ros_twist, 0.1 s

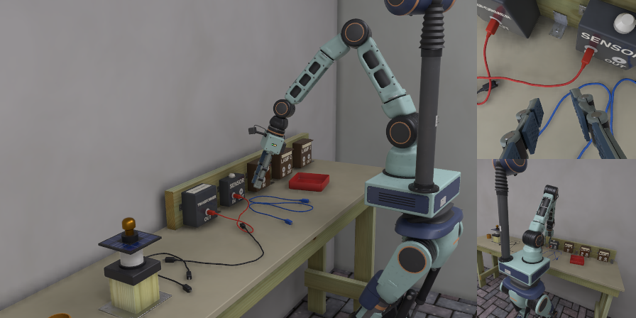R 512 182 126, 26 25 -93, 70 -72 0, 41. Base. Camera -610 1681 704, 61 -75 -26, -78 -62 -3

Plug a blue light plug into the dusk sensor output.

twist: {linear: {x: -0.130, y: 0.012, z: 0.013}, angular: {x: 0.02, y: -0.03, z: 0.68}}
gripper: {position: 0.041}
cmd_vel: {linear: {x: 0.000, y: 0.000}, angular: {z: 0.00}}
